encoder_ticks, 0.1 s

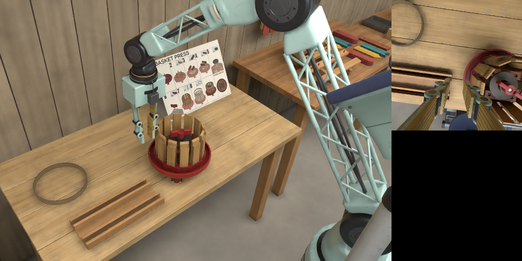R joints -19 30 97 0 53 19, 756 253 244, 0 0 -100, 0 -100 0, 32. Torso joints 23. Base. Camera -66 798 1096, 55 -53 -64, -66 -75 6
1831,2392,3149,2051,2652,2266,32,23,0,0,2048

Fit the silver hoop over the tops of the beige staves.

1830,2392,3149,2049,2652,2267,32,23,-1,31,2048
